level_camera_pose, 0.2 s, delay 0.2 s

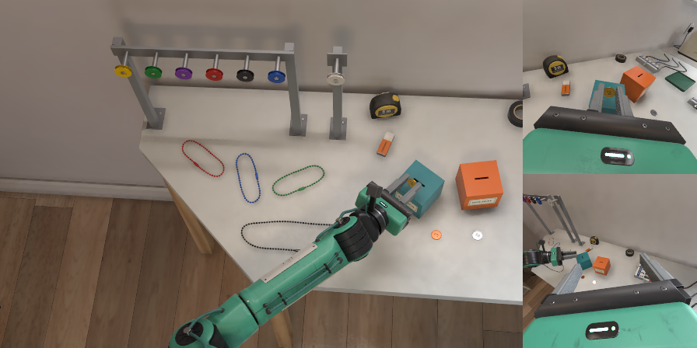R 513 1310 517, -41 40 82, 88 -6 47, 110. L 179 1550 672, 65 31 69, 73 0 -68, 22. Camera 1672, -8 91 41, 100 9 0
R628828379459540582588494547110 L545888418565531569573500432022

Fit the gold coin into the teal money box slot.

L545888418565530569573499432000
